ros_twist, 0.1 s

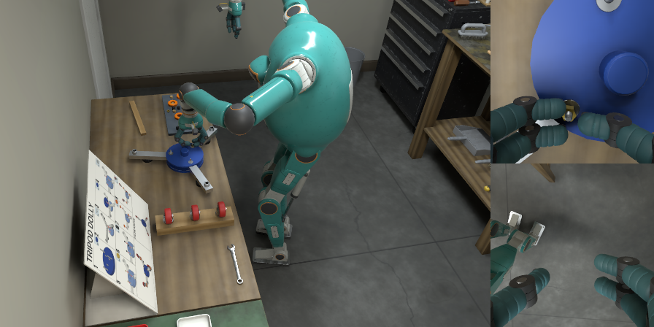R 307 -310 210, 0 0 -100, 47 -88 0, 40, tips 0 -29 145, 12 28 146, -12 28 146. L 372 317 38, -1 0 -100, 92 38 -1, 8, tips 0 13 129, 12 -13 131, -12 -10 129. Base. Camera 46 1694 1187, 6 -75 -66, -99 -13 5

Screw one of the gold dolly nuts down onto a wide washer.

right_twist: {linear: {x: 0.000, y: 0.000, z: 0.000}, angular: {x: 0.00, y: 0.00, z: 0.00}}
right_gripper: {position: 0.039}
right_thumb: {thumb_x: 0.000, thumb_y: 0.000, thumb_z: 0.000}
right_index: {index_x: 0.000, index_y: 0.000, index_z: 0.000}
right_middle: {middle_x: 0.000, middle_y: 0.000, middle_z: 0.000}
left_twist: {linear: {x: 0.003, y: 0.005, z: 0.002}, angular: {x: 0.00, y: 0.01, z: 1.11}}
left_gripper: {position: 0.009}
left_thumb: {thumb_x: 0.000, thumb_y: 0.000, thumb_z: 0.000}
left_index: {index_x: 0.000, index_y: 0.000, index_z: 0.000}
left_middle: {middle_x: 0.000, middle_y: 0.000, middle_z: 0.000}
cmd_vel: {linear: {x: 0.000, y: 0.000}, angular: {z: 0.00}}
